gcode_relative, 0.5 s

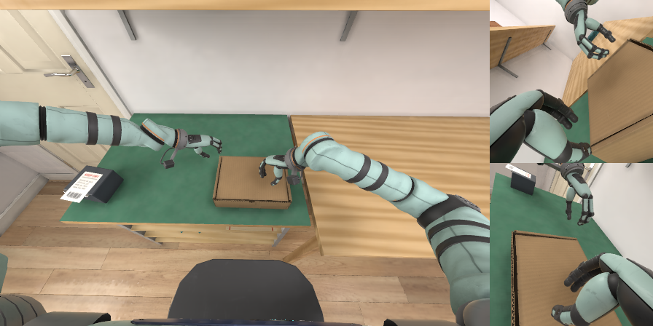R 413 -70 133, -19 14 -97, 75 66 -5, 30, tips 13 18 104, 18 60 105, 3 61 105. L 515 124 139, 19 -28 -94, -30 90 -32, 32, tips 13 -17 104, 17 -61 105, 3 -61 105. Base. Camera 132 2 592, 60 1 -80, 2 -100 0

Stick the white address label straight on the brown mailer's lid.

T1 G91 G1 X35.8 Y-15.9 Z1.3 A-2.3 B-5.1 C18.0 S30.5
T1 M100 (thumb) 0.0 -2.0 0.1
T1 M100 (index) 0.0 1.1 0.3
T1 M100 (middle) 0.0 -0.4 0.2
T2 G91 G1 X-41.8 Y108.6 Z19.5 A-6.3 B-4.8 C13.4 S29.9
T2 M100 (thumb) 0.0 4.0 0.6
T2 M100 (index) 0.0 -1.7 0.3
T2 M100 (middle) 0.0 -1.0 0.0
